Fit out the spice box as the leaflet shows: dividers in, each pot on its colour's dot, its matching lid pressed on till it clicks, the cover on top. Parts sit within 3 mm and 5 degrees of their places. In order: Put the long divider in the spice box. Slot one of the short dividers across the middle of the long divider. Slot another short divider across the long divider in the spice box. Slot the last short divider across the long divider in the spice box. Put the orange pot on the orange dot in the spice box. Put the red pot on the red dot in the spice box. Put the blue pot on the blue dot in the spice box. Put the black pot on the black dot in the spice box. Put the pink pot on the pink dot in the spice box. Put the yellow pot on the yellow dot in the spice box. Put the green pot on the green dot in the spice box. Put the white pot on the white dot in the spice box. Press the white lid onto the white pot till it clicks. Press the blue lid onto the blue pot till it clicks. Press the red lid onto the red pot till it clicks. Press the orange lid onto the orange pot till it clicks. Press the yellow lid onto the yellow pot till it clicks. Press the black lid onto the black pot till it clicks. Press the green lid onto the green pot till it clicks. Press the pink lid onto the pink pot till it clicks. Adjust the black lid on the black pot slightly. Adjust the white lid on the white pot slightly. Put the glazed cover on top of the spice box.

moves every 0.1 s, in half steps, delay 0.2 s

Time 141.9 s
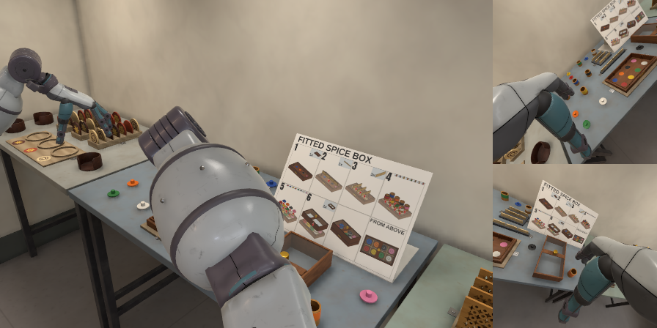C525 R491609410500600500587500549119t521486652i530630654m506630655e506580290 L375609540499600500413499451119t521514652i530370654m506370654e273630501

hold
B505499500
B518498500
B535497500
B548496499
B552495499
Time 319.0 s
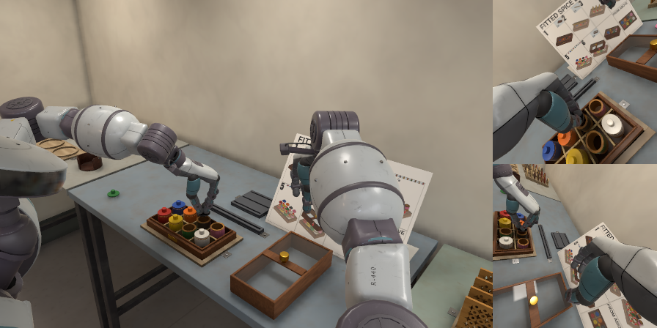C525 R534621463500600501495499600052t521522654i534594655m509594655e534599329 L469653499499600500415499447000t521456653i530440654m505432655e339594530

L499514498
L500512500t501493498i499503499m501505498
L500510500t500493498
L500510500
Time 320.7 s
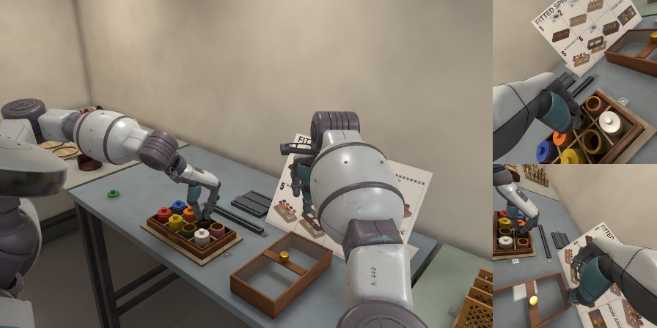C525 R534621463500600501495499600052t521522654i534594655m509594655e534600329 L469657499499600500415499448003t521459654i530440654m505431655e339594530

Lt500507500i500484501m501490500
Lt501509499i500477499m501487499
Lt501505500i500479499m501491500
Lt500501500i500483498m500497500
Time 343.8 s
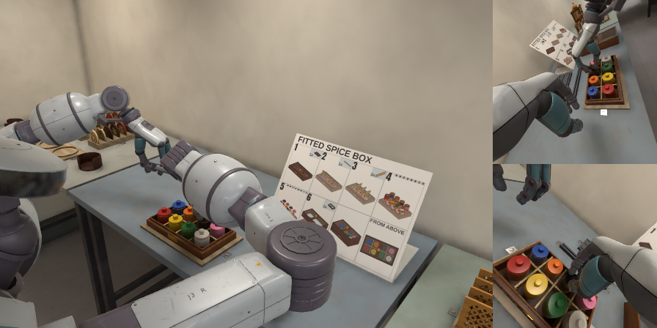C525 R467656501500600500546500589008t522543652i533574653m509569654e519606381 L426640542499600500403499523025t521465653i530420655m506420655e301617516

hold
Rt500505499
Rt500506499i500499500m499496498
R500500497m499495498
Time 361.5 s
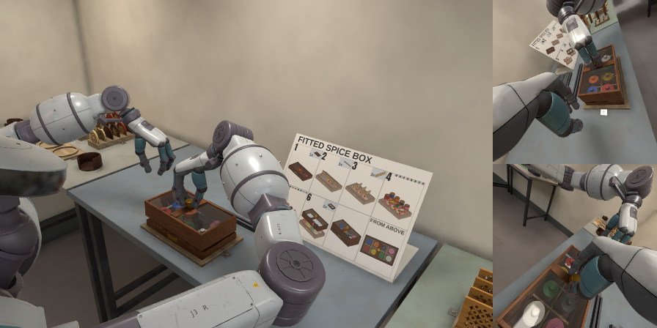C525 R457645500492600499414494551013t521540653i534573655m509573654e515621386 L426640542499600500403499523025t521465653i530420655m506420655e301617516

R499504498
R500506500502500496500
R500504500
hold
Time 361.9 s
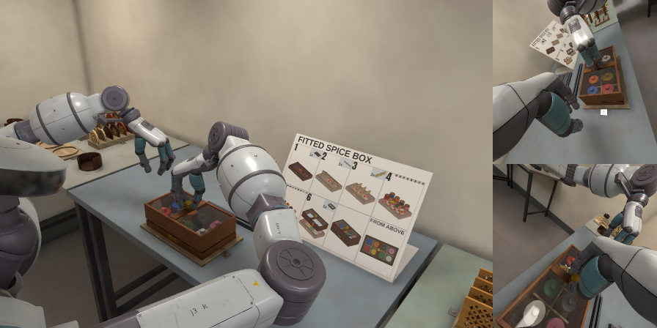C525 R457647500496600501414496551013t521540653i534573655m509573654e515620386 L426640542499600500403499523025t521465653i530420655m506420655e301617516

hold
R500500500t501510497i499494498m500495498
R500502500t500501500i500499500m500499500
Rt500499500i500501500m500501500
hold
Rt500500499i500501500m500501500
Rt500499500i500501500m500501500
Rt500495500i500505500m500506500
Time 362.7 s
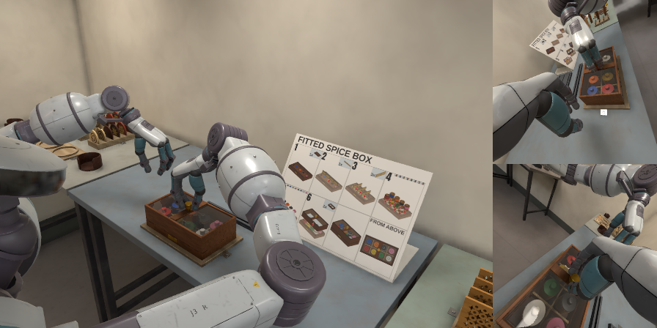C525 R457647500496600501414496551017t521537653i534575655m509575655e515620386 L426640542499600500403499523025t521465653i530420655m506420655e301617516

Rt500491500i500512499m500512499
Rt501489500i500513499m500514499
Rt501489500i500512500m500512500
Ri500508501m500508501
hold
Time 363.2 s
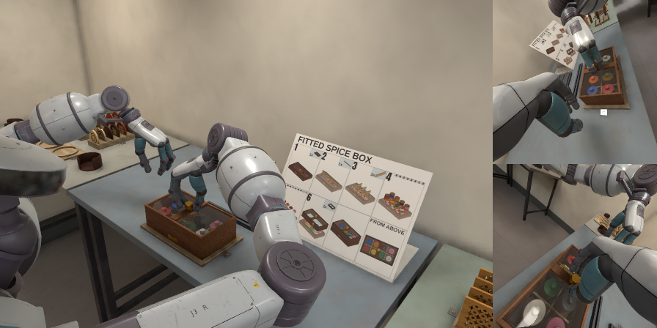C525 R457647500496600501414496551039t521528653i534587654m509588654e515621386 L426640542499600500403499523025t521465653i530420655m506420655e301617516

Rt500499500i500502500
hold
hold
hold
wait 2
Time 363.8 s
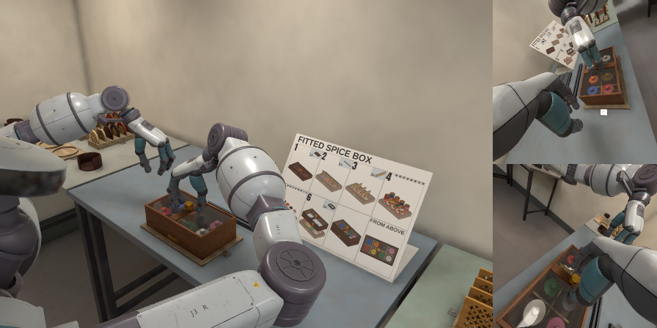C525 R457647500496600501414496551050t522523653i534593655m509593655e515621386 L426640542499600500403499523025t521465653i530420655m506420655e301617516

R500484500e501486502
R502466499e503472500
R502440499
R504422495
R514408485
R530408473499500498500e511444484
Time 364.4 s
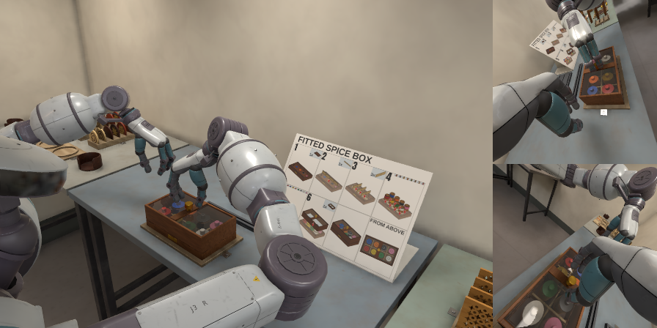C525 R457639500496600501414496551050t522523653i534593655m509593655e516614387 L426640542499600500403499523025t521465653i530420655m506420655e301617516

R550424453e522454466
R563442438499500498500e532470443
R573468428499500498500e537490432
R578484424e536500431
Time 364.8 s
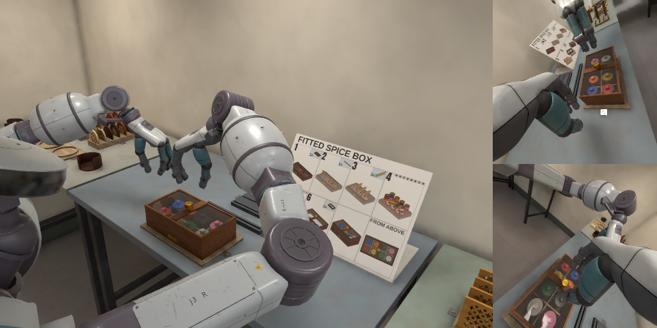C525 R464622493498600501414498551050t522523653i534593655m509593655e520606380 L426640542499600500403499523025t521465653i530420655m506420655e301617516

R578498424498500497500e535508424
R576502425e532510423
R573504430e527508430
R565506436
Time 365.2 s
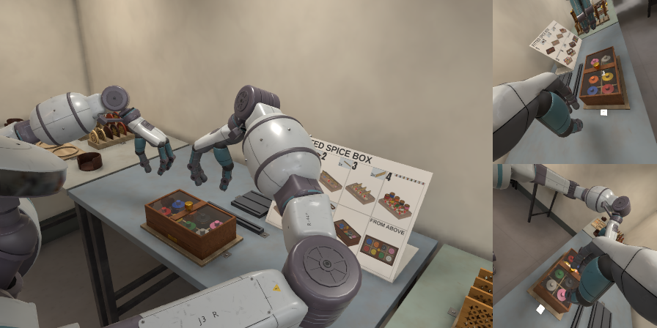C525 R480619478500600501414499551050t522523653i534593655m509593655e527606364 L426640542499600500403499523025t521465653i530420655m506420655e301618516

R548508454
R532512469
R515508486
R505504496499500498500
